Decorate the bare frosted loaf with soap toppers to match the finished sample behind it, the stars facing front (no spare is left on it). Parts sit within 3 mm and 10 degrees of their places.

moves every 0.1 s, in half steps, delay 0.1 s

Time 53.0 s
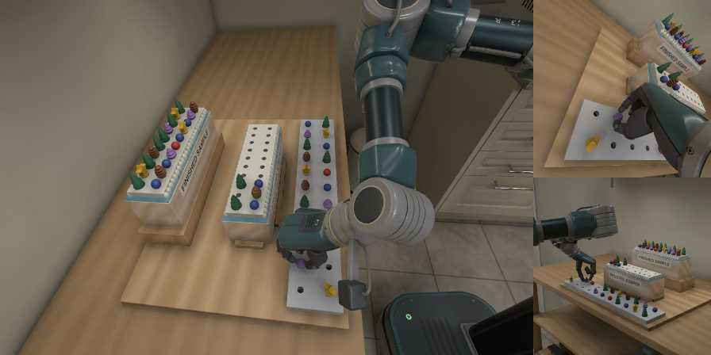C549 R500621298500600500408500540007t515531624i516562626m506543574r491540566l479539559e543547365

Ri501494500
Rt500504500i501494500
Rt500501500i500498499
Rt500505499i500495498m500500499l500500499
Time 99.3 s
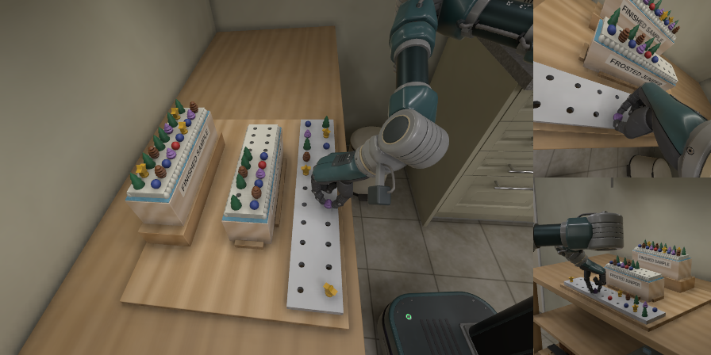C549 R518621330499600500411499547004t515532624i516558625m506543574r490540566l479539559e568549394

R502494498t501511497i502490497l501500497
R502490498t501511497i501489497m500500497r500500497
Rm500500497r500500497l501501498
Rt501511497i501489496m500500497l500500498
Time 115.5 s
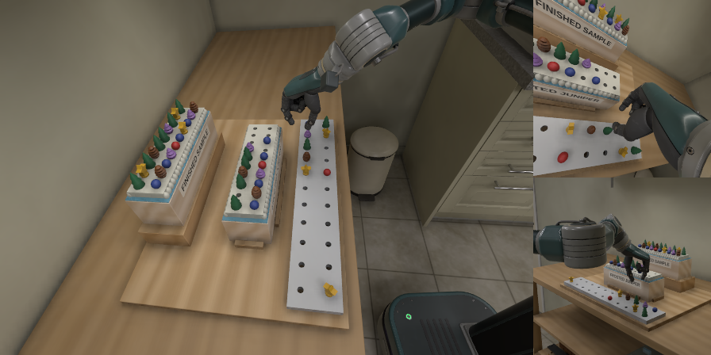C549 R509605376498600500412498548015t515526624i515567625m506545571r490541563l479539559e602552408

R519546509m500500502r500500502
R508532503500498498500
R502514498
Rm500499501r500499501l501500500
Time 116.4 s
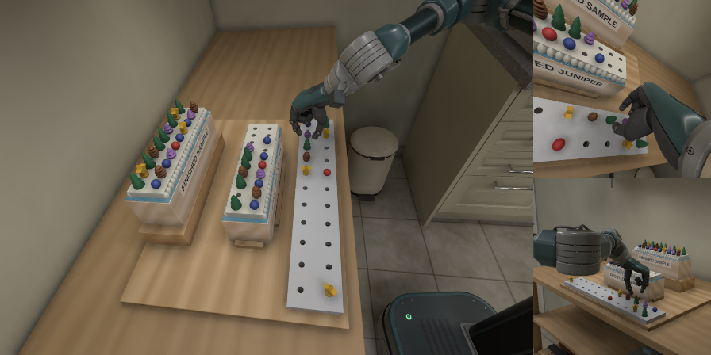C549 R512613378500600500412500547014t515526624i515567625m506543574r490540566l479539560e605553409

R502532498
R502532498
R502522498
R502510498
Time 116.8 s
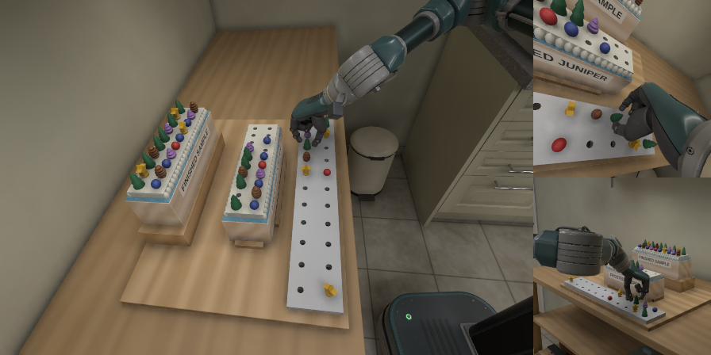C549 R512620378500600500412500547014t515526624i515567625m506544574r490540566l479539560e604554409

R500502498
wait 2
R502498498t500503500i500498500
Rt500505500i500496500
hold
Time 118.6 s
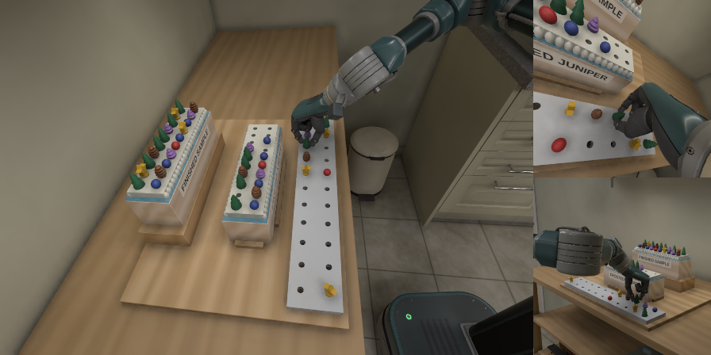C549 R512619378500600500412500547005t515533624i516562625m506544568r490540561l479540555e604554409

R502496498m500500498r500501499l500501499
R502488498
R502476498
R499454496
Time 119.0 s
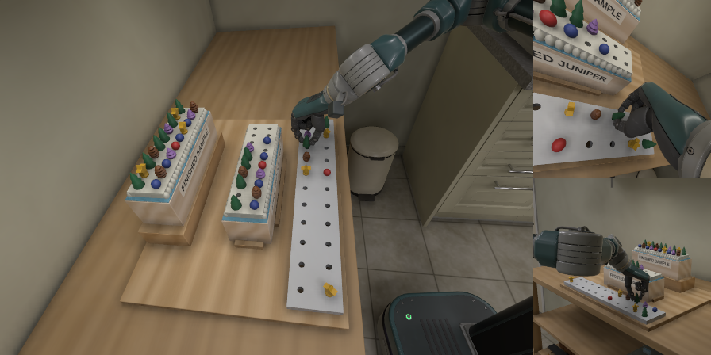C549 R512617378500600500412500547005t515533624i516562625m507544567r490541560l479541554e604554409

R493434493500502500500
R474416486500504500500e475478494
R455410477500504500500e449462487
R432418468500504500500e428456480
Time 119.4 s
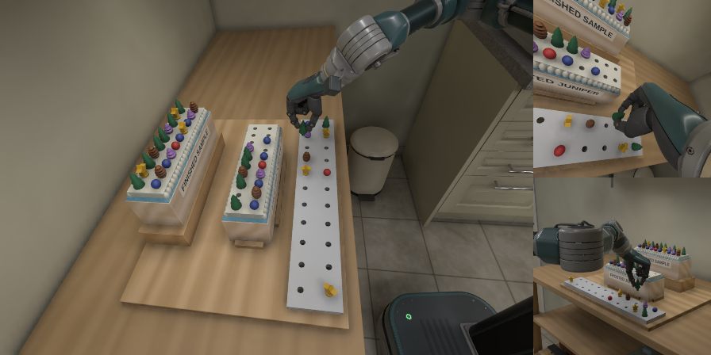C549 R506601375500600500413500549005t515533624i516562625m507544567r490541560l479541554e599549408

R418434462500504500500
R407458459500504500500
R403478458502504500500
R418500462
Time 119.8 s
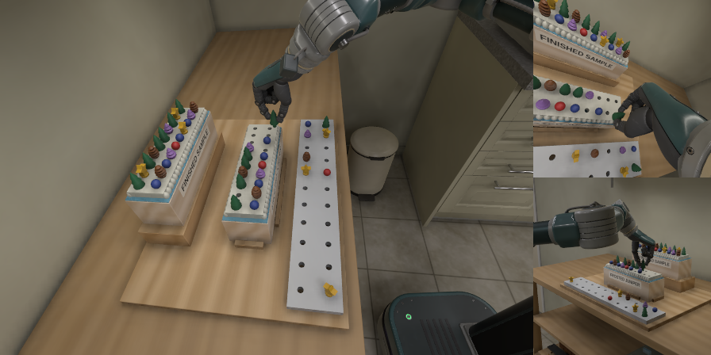C549 R486591368501600500414500551005t515533624i516562625m507544567r490541560l479541554e579541399

R440514469500504502500
R470520484
R491518495
R500512500t502505499r500501499
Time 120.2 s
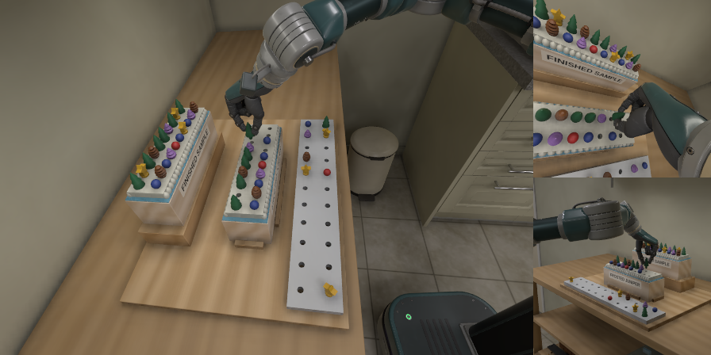C549 R478595364500600500415500553005t515533624i516562625m507544567r490541560l479541554e571541394

R502504498
hold
hold
R505500497
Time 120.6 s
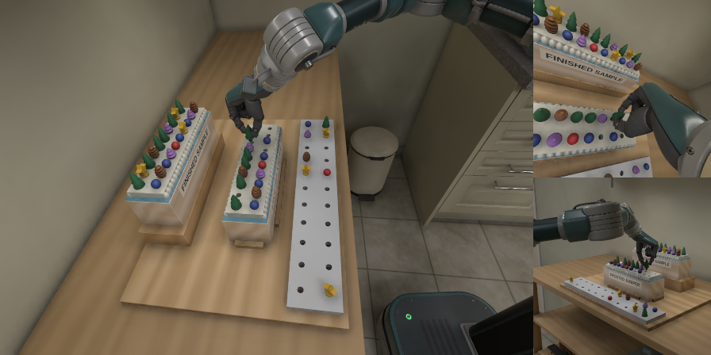C549 R478596364500600500415500553005t516533625i516562625m507544567r490542559l479541554e570541394

R505504497
R504510499
R502514498
R502516498
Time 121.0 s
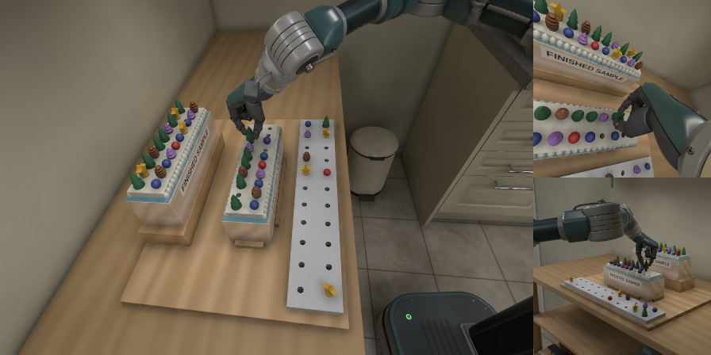C549 R478598364500600500415500553005t516533625i516562625m507544567r490542559l479541554e570542395

R503514496
R502508498
R502502498
hold
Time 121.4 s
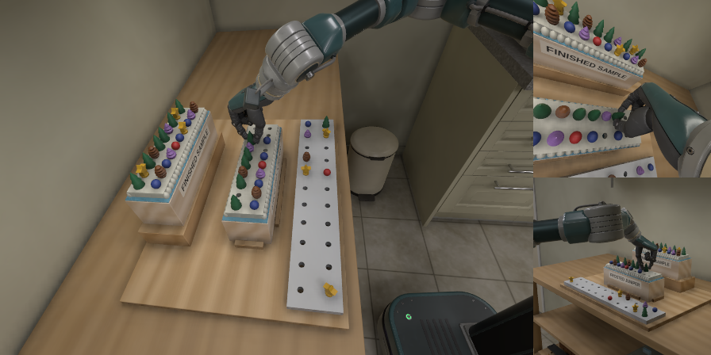C549 R478600364500600500415500553005t516533625i516562625m507544567r490542559l479541554e570543395

hold
Rt500503499i500497499
R505498497t500499500i500499500
Ri500501500
Rt500498500i500502500
R502492498t500498500i500502500
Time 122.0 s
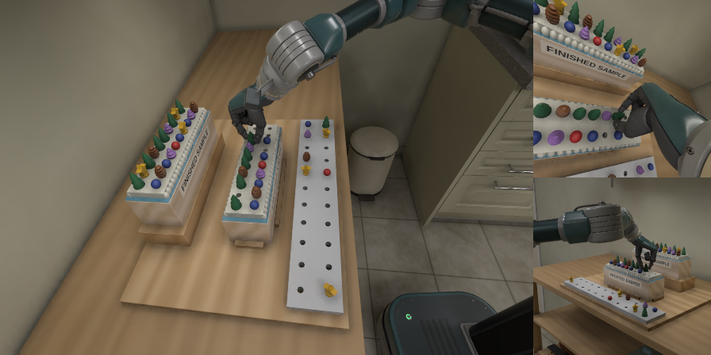C549 R478600363500600500415500553007t516532625i516563625m507544567r490542559l479541554e570543395

R504484499t500497500i500503500
R517474508t500495500i500503500m500500502r500500501l500499501
R535470521502498502500t500496500r500498503l500498503
R561480541502496502500m500500502r500498504l500499504e565502537
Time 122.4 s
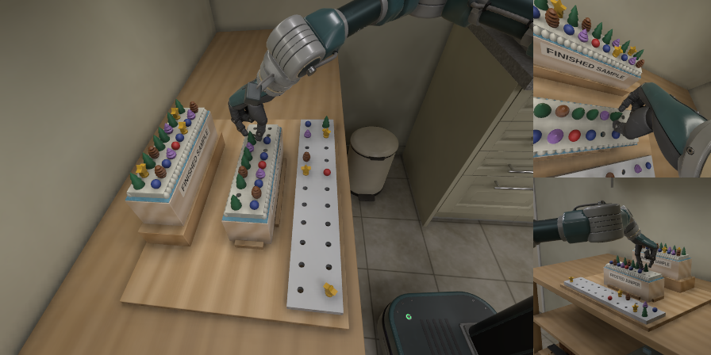C549 R480596365500600500415500552013t515528625i516566625m507544568r490542560l479540554e574542397

R581498556502496502500m500500502l500499504
R588512563502496502500i499500500m500500502r500500502l500500502
R588524563502496502500m500500502r500500502l500500502
R585536558m500500502r500500502
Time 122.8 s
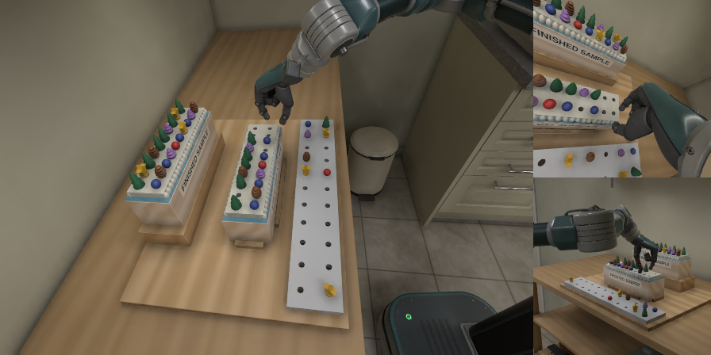C549 R497596377497600501413497550014t515526625i515567625m507544570r490540563l478539558e595548407

R579546554502496500500m500500502l501500501
R563552541502496502500m500500502r500500501
R542552528502496502500m500500502
R522544513m500500502
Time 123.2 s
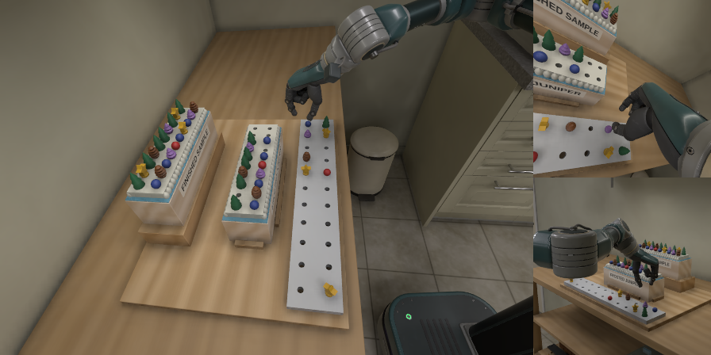C549 R511606388496600502412495548014t515526625i515567625m507544572r490540565l479539560e612555410

R510532503
hold
R502504498
R502498498
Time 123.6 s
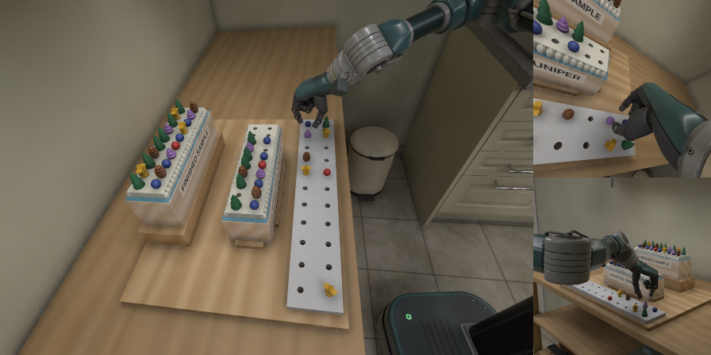C549 R513612389496600502412495547014t515526625i515567625m507543574r490540565l479539560e613555410

hold
R502500498
R502514498
R502530498
R502536498
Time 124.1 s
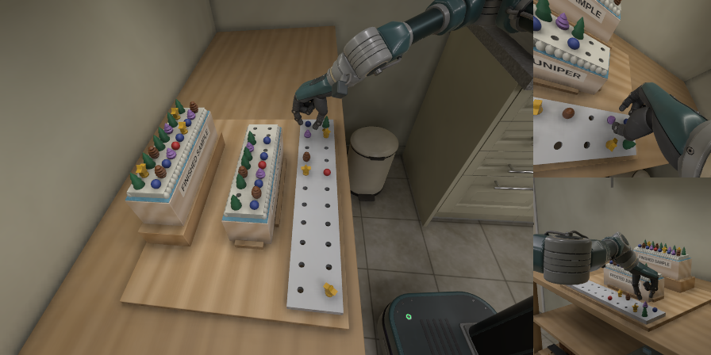C549 R513615389496600502412495547014t515526625i515567625m507543574r490540565l479539560e613556410

R502536498
R502524498
R500512498
hold
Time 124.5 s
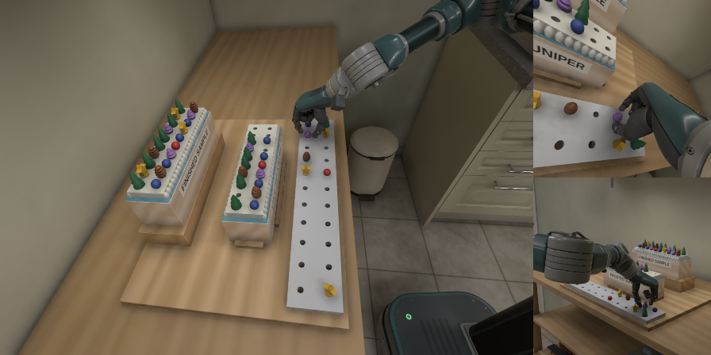C549 R513621389496600502412495547014t515526625i515567625m507543574r490540565l479539560e612556410

R502500498
Rt500501500
Rt500506500i500495500
hold
Rt500506500i501495500
Rt500506500i501495500
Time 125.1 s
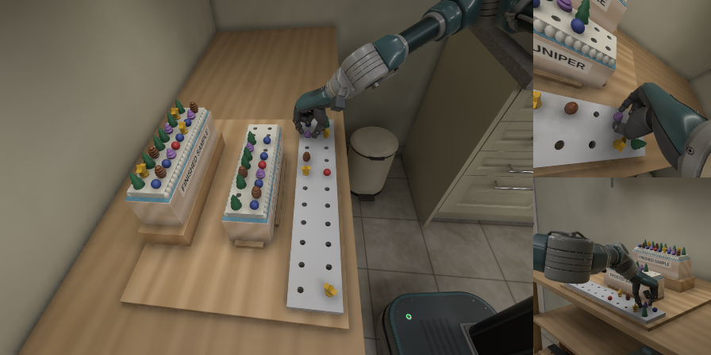C549 R513621389496600502412495547008t515530625i515563625m507544574r490540565l479539560e612556410

Rt500506500i501495500
Rt500506499i500495500
Rt500504499i500497499
Rt501507498i501494498m500500498r500501498l500500498
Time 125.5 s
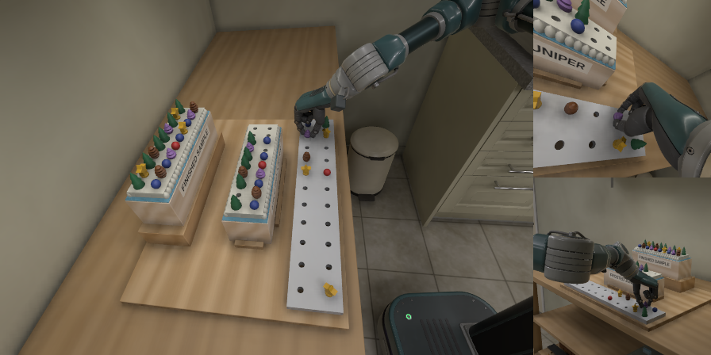C549 R513621389496600502412495547004t515533625i516560626m507544574r490540565l479539560e612556410

R502498498m500500497r500500497
R503492496t500508498i501493498l500500497
Rm500500497r500500497
R500492498m500500497l500500498
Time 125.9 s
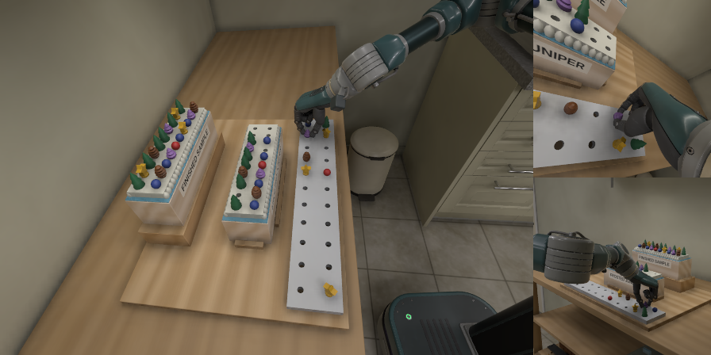C549 R513620389496600502412495547003t515534625i516559626m507544571r491540563l479539557e612556410

Rt501508498m500500497r499501498l500501498
hold
Rm500500498r500501498l500501498
R503494496
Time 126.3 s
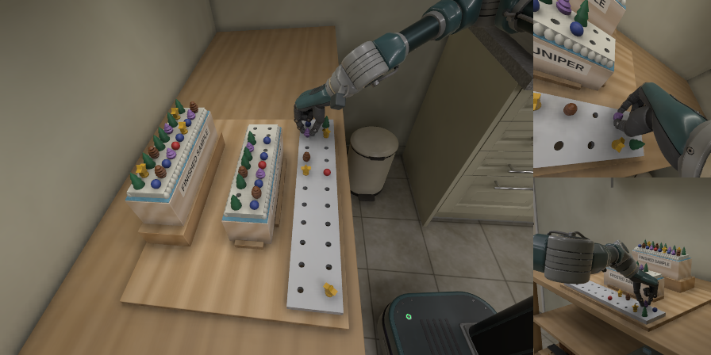C549 R513620389496600502412495547003t514534625i516559626m507544568r490541560l478540555e612556410

R503484496
R499470494
R491454489
R477438479500502500500
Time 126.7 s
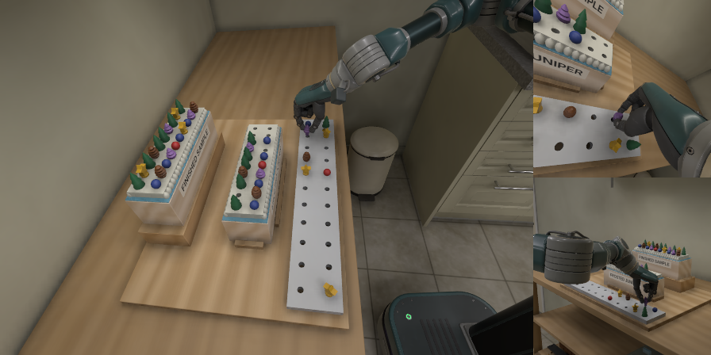C549 R512614388496600502412495547003t514534625i516559626m507544567r490541559l478540554e612555410

R461428464500504500500
R448426454500504500500
R442428451502504500500e426460483
R439434447502504500500
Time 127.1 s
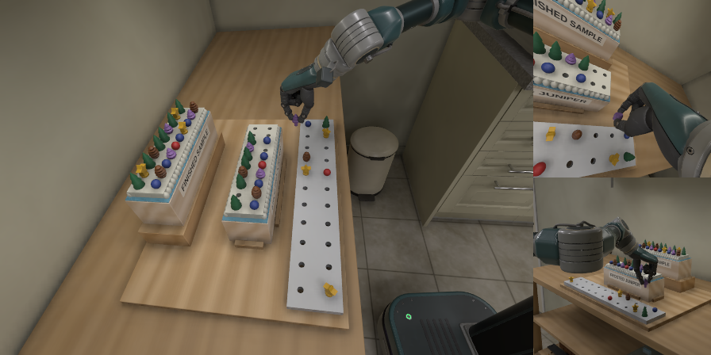C549 R502600380496600503413495549003t514534625i516559626m507544567r490541559l478540554e598550408

R435442444500504502500
R441468447500504500500
R455500459500504500500
R473520474
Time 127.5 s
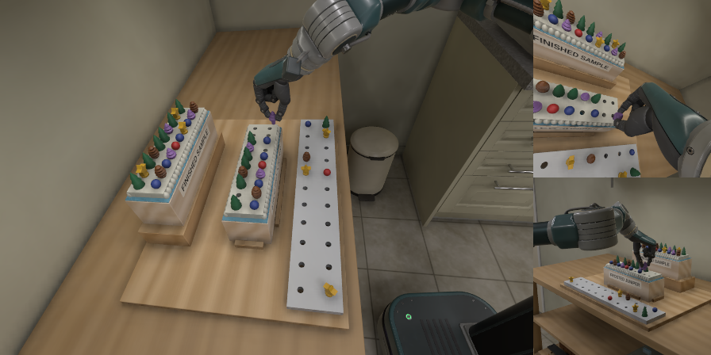C549 R489593370496600503415495552003t514534625i516559626m507544567r490541559l478540554e583543401

R491522489
R500514498
hold
Rt503508498
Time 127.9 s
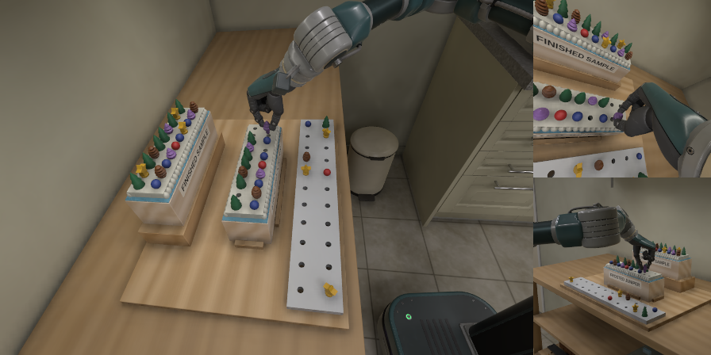C549 R488596369496600503415495552003t514534625i516559626m507544567r490541559l478540554e581543401

hold
hold
R503500496
R503504496
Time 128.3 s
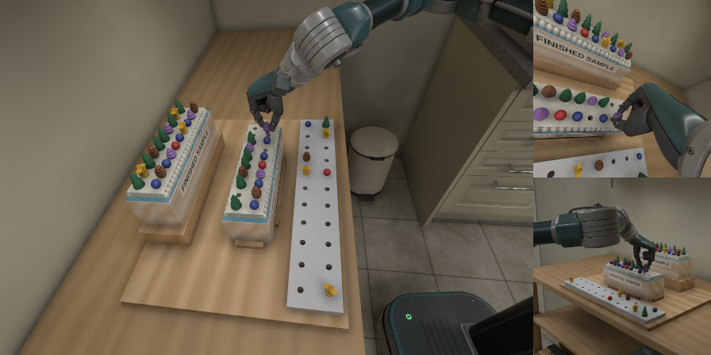C549 R488596369496600503415495552003t516534625i516559626m507544567r490541559l478540554e581543401

R503510496t500508498
R502514498
R502516498
R502514498
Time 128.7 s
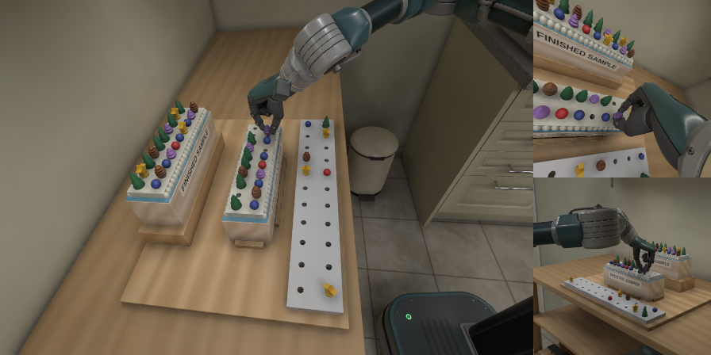C549 R488599369496600503415495552003t516534625i516559626m507544567r490541559l478540554e580544401

R502508498
hold
hold
R503498496t500506498i501495498
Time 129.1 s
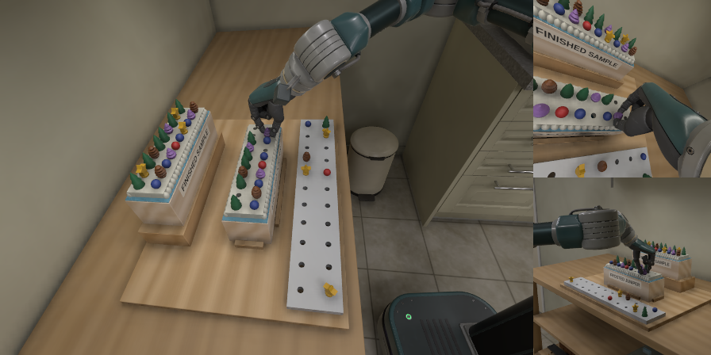C549 R488601369496600503415495552003t516534625i516559626m507544567r490541559l478540554e580544401

Rt500502500i500498500
Rt500499500i500501500
Rt500499500i500501500
R505492497t500498500i500502500
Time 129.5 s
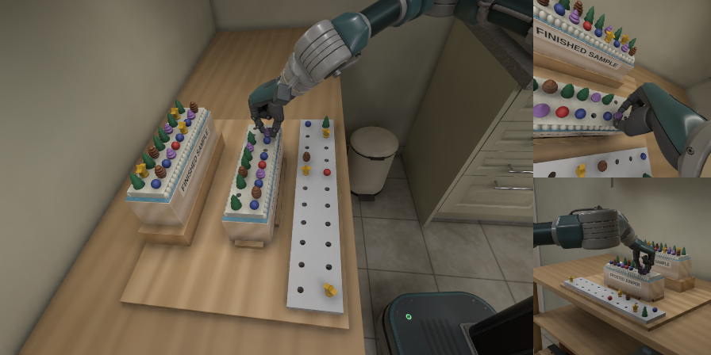C549 R488600369496600503415495552005t515532625i516561626m507544567r490541559l478540554e580544401

R505484497t500497500i499502500
R508466497t500494500i499505500m500500501r500500501l500500501
R521456497500498498500t500494499i499506499m500499503r500500503l500500502
R549474495498496498500t500496499m499500505r500500504l500500503
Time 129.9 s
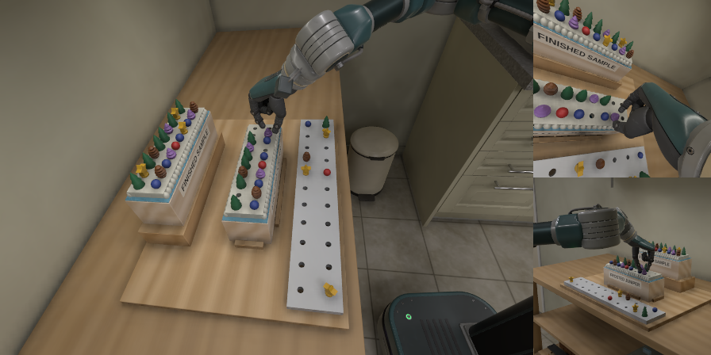C549 R489595368496600503414495552012t515527625i515565626m507544568r490541560l478540555e582543401

R576508492498496498500i500502500m499500505
R582542491498496498500m499500504
R574562492499496496500m500500502r499500502l500500502
R554568491499496496500m500500502
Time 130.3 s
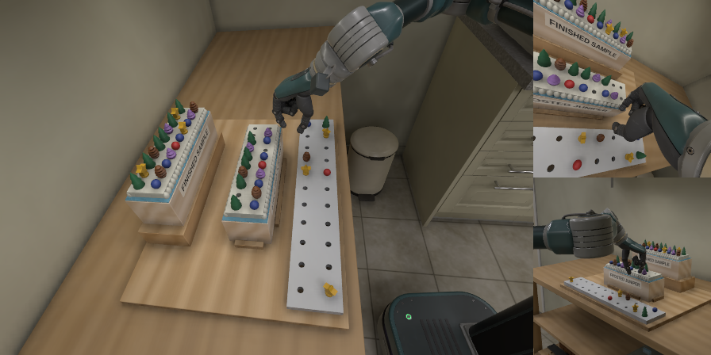C549 R505601367498600501413497549015t515526624i515568626m506543573r490541563l478540557e593548406

R535560493498496498500r500500502
R519546495498496498500l501499501e514508504
R508530497r500499501e504502501
R502512498t500501500r500499501e502498500
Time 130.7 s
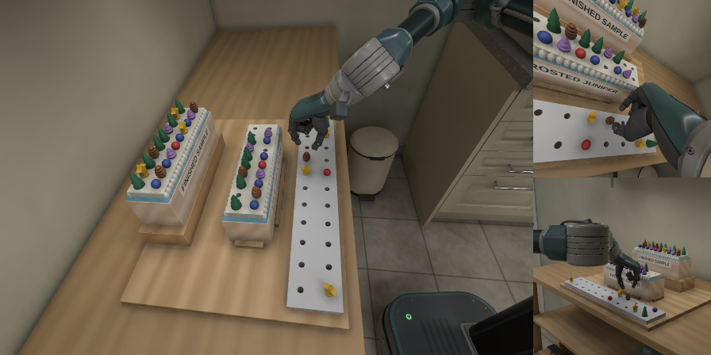C549 R510612366499600500412499547015t515526624i515568626m506543574r490541565l479540559e596550407

R502504498l500499501
hold
hold
R502512498
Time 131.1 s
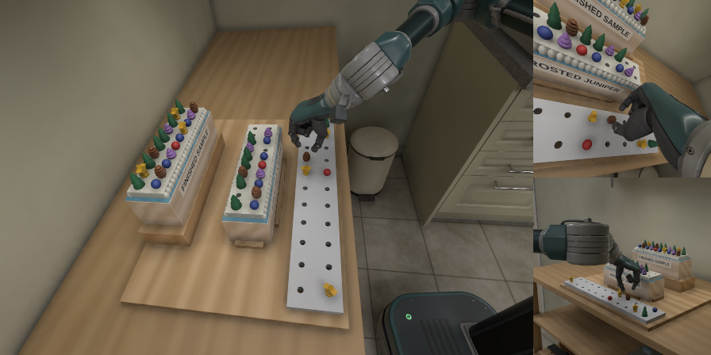C549 R510612366499600500412499547014t515527624i515568626m506543574r490540566l478539560e596550407

R502526498
R500532498
R500530498
R502520498
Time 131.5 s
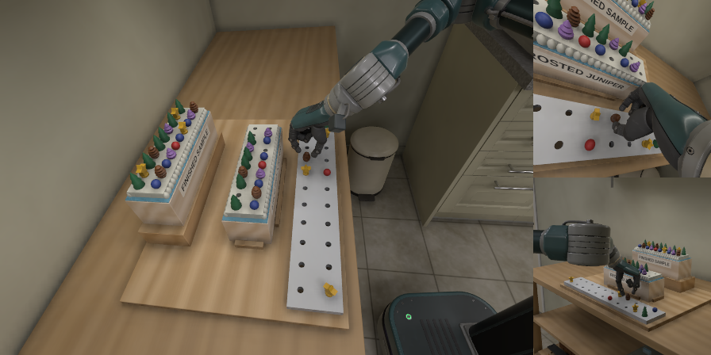C549 R510618366500600500412500547014t515527624i515568626m506543574r490540566l478539560e595551407

R502510498
hold
hold
Rt500502500i500496500
Rt500504500i500494500
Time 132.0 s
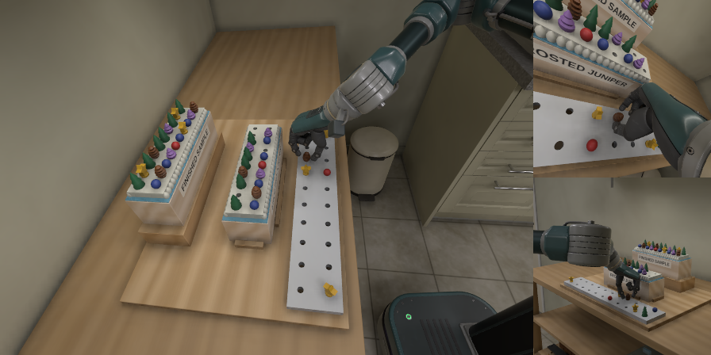C549 R510620366500600500412500547014t515527624i515568626m506543574r490540566l478539560e595552407

Ri501494500
Rt500504500i501494500
Rt500503500i501494500
Rt500501500i500497499
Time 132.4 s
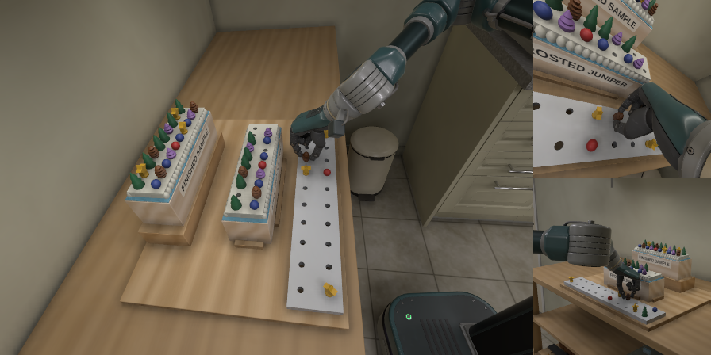C549 R510620366499600500412499547007t515530624i516561626m506543574r490540566l478539560e595552407

Rt500505498i500494497m500500498r500500498l501501498
Rm500500497r500500497
Rt501508498i501494498m500500497l501500497
R502494498m500500497r500500497l500500497
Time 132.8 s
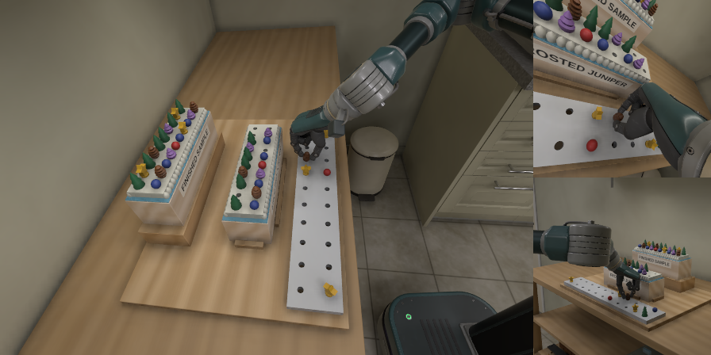C549 R510620366499600500412499547006t515530624i516559625m506543572r490540564l479539558e595552407

R502490498t501507499m500500497r500500497
Ri501494499m500500497l500501498
hold
Rm500500497r500501498l500501498
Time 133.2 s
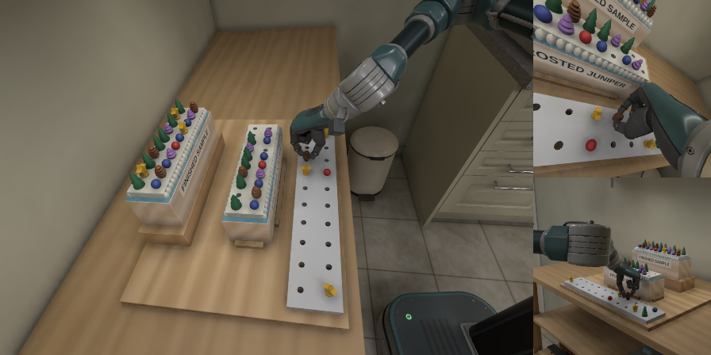C549 R510619366499600500412499547006t515531624i516560626m506544569r490540561l479540555e595551407

hold
R503496496
R503488496
R502474498
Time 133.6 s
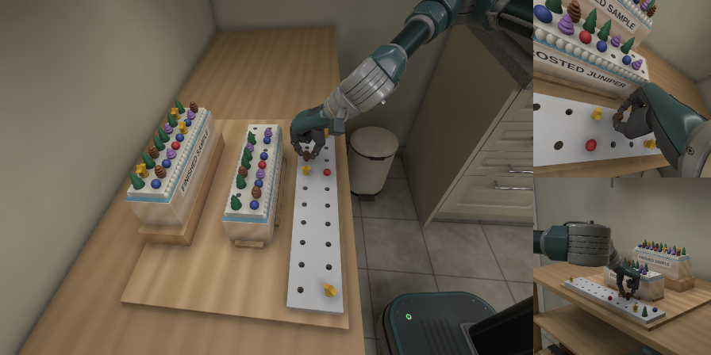C549 R510618366500600500412500547006t515531624i516560626m506544566r490541559l478541553e595551407

R498454500
R494436501500502498500
R477418509500504498500
R459410516500506500500
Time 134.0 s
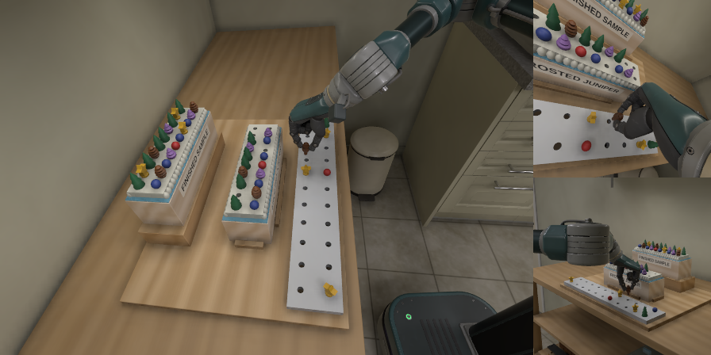C549 R509608367500600500412500548006t515531624i516560626m506544566r490541559l478541553e595549407

R438416524
R425434528500504500500e456468482
R428466526500504500500e452474479
R443494520502504500500e460486482
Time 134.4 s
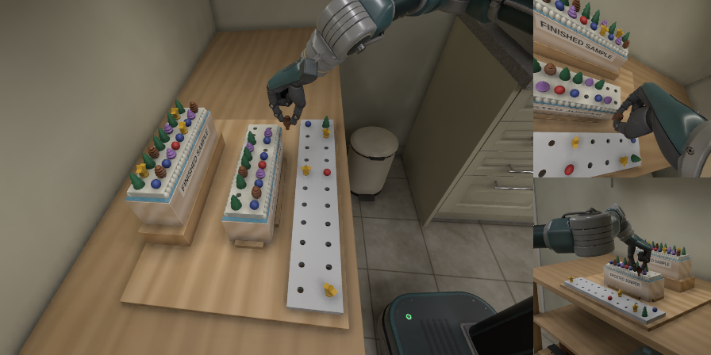C549 R494592373500600500414500551006t515531624i516560626m506544566r490541559l478541553e586543403

R470514512502504500500
R491516505
R500510500
R502504498500500502500
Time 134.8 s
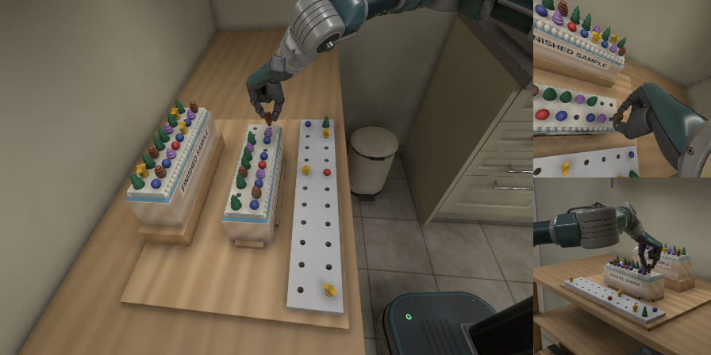C549 R488595375501600500415500552006t515531624i516560626m506544566r490541559l478541553e583543402

hold
hold
R502500498
R502504498
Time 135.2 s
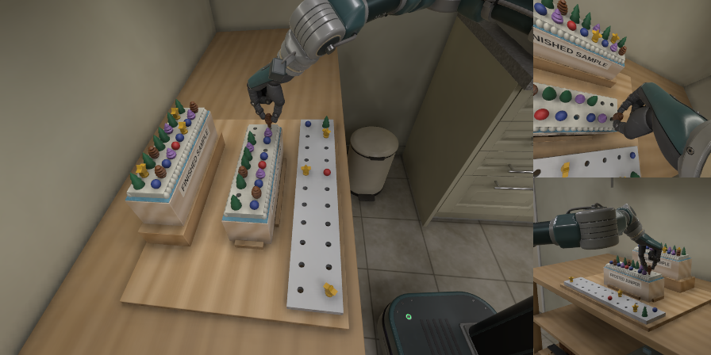C549 R488595375500600500415500552006t515531624i516560626m506544566r490541559l478541553e583543402

R502510498
R503516496t502507498r500501500
R503516496
R502514498
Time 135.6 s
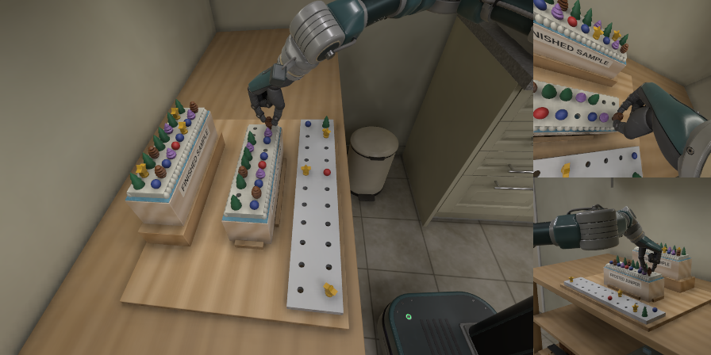C549 R488598375500600500415500552006t516531624i516560626m506544566r490542559l478541553e583544402

R502508498
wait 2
Rt500503499i500497499
R505500497t500499500i500499500
Ri500501500
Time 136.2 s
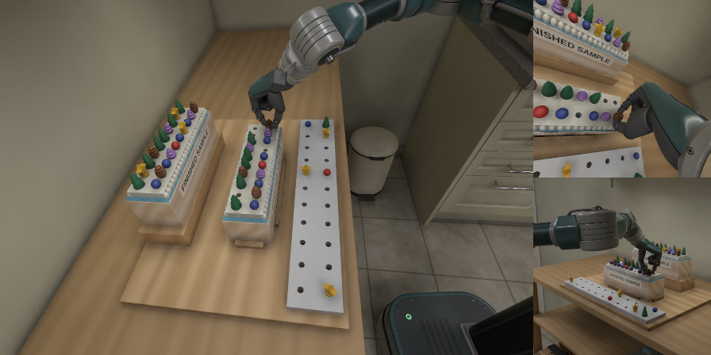C549 R488600375500600500415500552006t516531624i516560626m506544566r490542559l478541553e583545402

R502498498t500499500i500502500
R502492498t500498500i500502500
R506484499t500497500i500503500
R521482509t500496500i499506500m500500502r500500502l500500502
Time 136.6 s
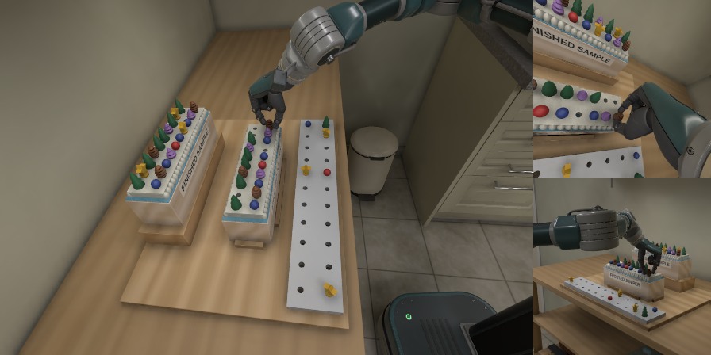C549 R489599375500600500415500552009t515529624i516562626m506544566r490542559l478541553e584544402

R539488522500502500500t500498500m500501504l500499504
R563500537
R582512546500502500500i500501499m500501503r500500502l501499503
R590522551m500500502l501499503
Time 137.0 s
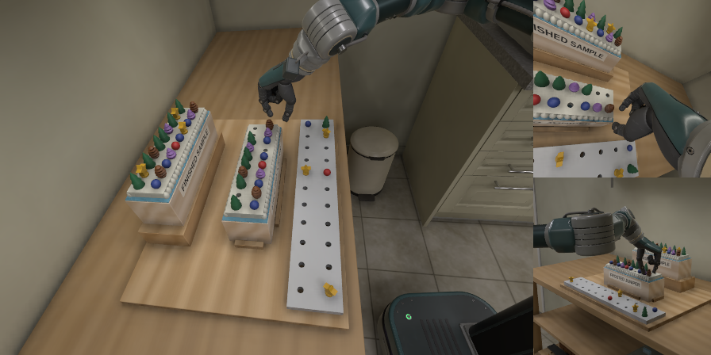C549 R498598381500600500415500553015t515526624i515568626m506544570r490542561l478540557e597548407

R589526553500502500500i500499500m500500502r500500502l500500502
R588532551m500500502r499500502l500500501
R584536548500502498500
R571536540m500500502r500500502e585534498
